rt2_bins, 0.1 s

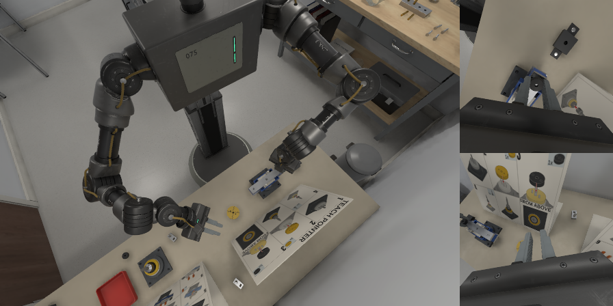R 538 -252 1048, 53 47 -71, 66 -75 0, 17. L 449 110 928, 0 0 -100, 91 41 0, 24. Base. Camera 617 -207 1837, -36 17 -92, 52 86 -4

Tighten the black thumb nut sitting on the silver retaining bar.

0 128 128 128 128 128 128 216 128 128 128 128 128 86 255 128 128 128
